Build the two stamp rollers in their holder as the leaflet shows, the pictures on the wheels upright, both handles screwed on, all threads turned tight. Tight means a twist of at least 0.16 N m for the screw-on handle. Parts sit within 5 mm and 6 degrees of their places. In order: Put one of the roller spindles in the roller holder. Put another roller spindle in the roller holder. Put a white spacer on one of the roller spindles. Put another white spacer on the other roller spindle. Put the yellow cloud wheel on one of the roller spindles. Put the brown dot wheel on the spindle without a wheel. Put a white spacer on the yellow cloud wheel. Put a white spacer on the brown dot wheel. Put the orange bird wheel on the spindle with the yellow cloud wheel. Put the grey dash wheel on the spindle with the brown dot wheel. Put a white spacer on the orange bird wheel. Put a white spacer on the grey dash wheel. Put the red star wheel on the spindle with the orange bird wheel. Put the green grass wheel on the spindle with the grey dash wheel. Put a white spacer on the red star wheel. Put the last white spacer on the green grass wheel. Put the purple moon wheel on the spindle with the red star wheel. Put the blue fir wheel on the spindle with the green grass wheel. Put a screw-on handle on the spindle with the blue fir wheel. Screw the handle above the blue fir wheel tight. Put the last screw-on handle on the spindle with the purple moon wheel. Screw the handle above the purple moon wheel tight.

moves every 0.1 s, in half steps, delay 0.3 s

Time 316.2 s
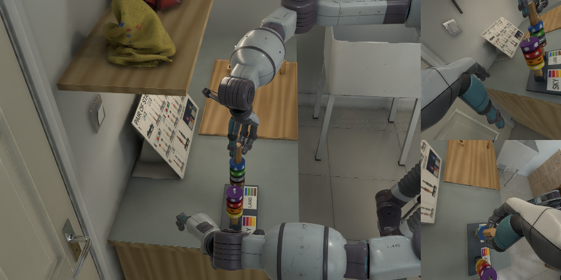C543 R509748508479594473559534573024t522536653i533581654m509581654e561677594 L480773437485597521558526423119t522514652i530370654m506370654e610709385

R503500497500538500500
R502500495499568503500e500510496
R501502493499598503500t502517495i499492498
R503502492499616503500t502520494i499491498m500488496e500516506
R502502490498622501500t502522493i499490497m499487495
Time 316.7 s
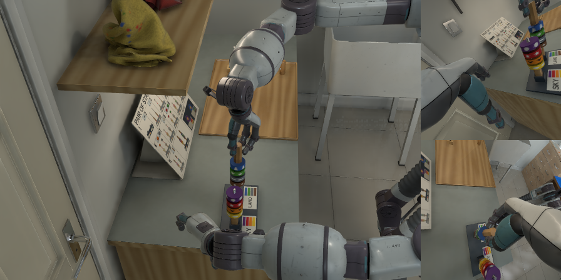C543 R509748508475594478571533562022t521537653i533580654m509581655e561678594 L480773437485597521558526423119t522514652i530370654m506370654e610709385

R499500492498624501500t502524492m499487495e501512523
R495502493498624501500e502508532
R493500494499622503500e503504538
R493502494499620503500e503502544
R492502497499616503500e504494546
